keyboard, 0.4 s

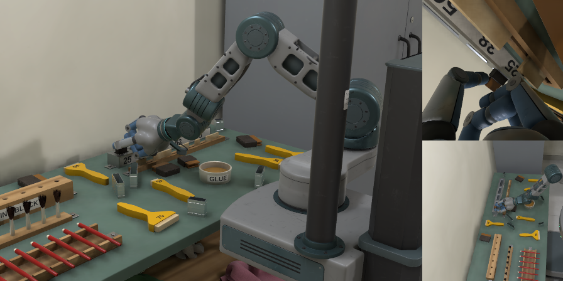R -229 551 1567, -74 41 53, -59 -3 -81, 28, tips 0 -23 158, -15 0 128, 0 24 158, 23 0 97. Base. Camera 615, 1 33 95, 100 -2 0

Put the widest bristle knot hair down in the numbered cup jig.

> a23 r35 s39 k6 e1 l7 x1
